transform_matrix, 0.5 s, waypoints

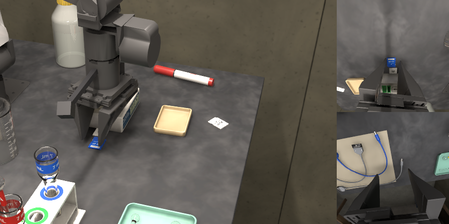R 399 -297 127, -1 5 -100, -4 100 5, 75. L 301 231 26, -1 -1 -100, -98 19 1, 34. Camera 604 -421 579, -20 79 -57, 97 26 2
right matrix: -0.999 -0.040 -0.014 0.399 -0.040 0.998 0.050 -0.297 0.012 0.050 -0.999 0.127; gripper: 0.075
left matrix: -0.194 -0.981 -0.012 0.301 -0.981 0.194 -0.008 0.231 0.010 0.010 -1.000 0.026; gripper: 0.034

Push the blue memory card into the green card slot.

right matrix: -0.999 -0.040 -0.014 0.399 -0.041 0.998 0.050 -0.297 0.012 0.050 -0.999 0.127
left matrix: 0.004 -1.000 -0.013 0.309 -1.000 -0.004 -0.008 0.233 0.008 0.013 -1.000 0.024
